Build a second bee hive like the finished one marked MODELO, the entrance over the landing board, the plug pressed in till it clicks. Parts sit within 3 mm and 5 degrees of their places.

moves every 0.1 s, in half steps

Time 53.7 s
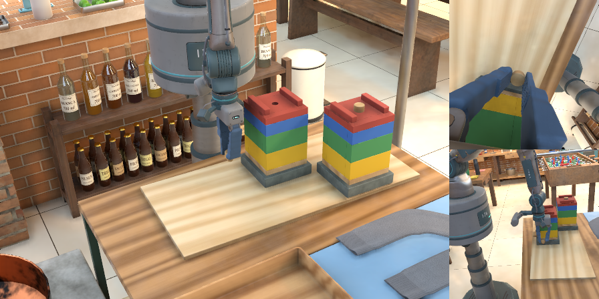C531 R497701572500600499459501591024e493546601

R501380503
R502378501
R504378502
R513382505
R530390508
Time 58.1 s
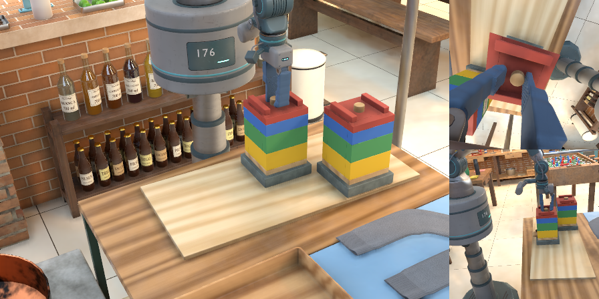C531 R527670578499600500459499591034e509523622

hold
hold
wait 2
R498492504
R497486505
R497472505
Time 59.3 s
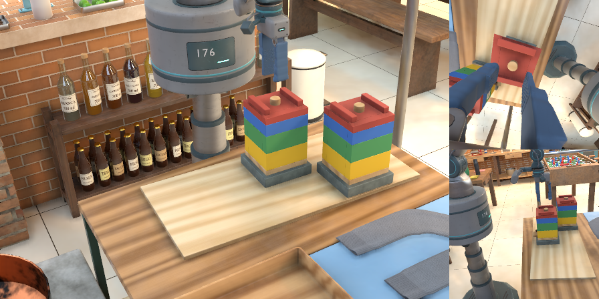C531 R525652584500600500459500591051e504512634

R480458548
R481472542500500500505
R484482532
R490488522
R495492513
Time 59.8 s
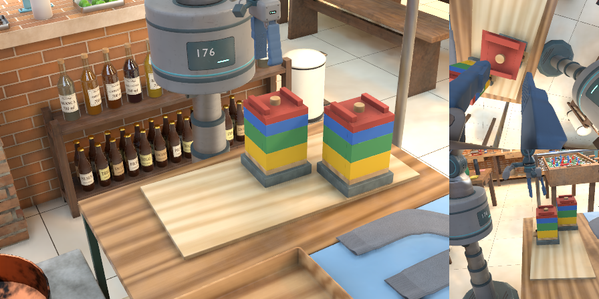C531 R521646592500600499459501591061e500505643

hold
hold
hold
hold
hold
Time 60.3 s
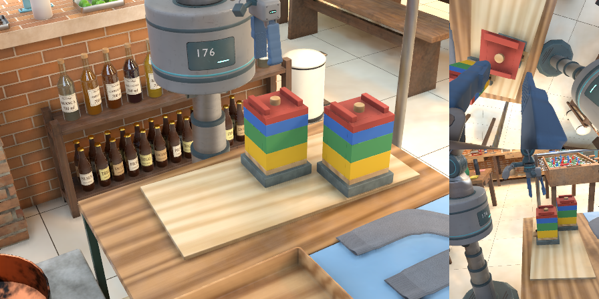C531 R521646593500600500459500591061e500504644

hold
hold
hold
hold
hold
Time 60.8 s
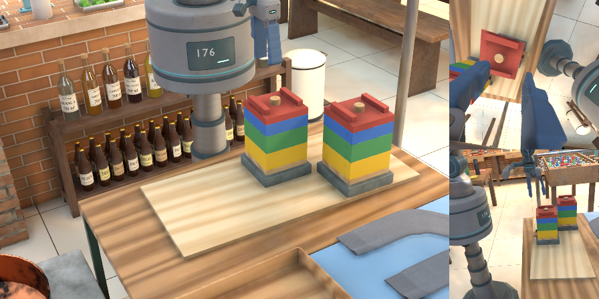C531 R521646593500600500459500591061e500504644

done
